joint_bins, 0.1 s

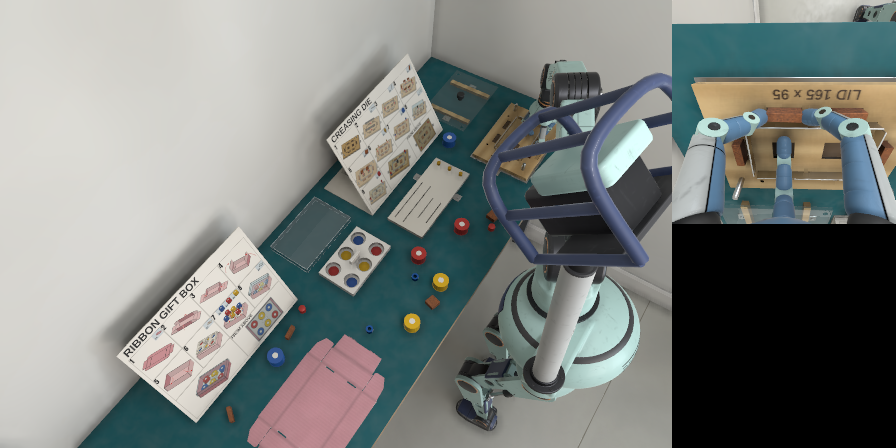R joints 63 58 71 7 47 -127, 261 -565 31, -1 -2 -100, 51 86 -2, 37, tips 0 -29 147, 26 15 146, -17 10 144. Torso joints 292. Base. Camera -24 741 1443, 37 -39 -84, -80 -59 -8

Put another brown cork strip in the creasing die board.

128 128 128 128 128 128 66 128 125 128 130 130 128 127 129 128 128 128 128 128
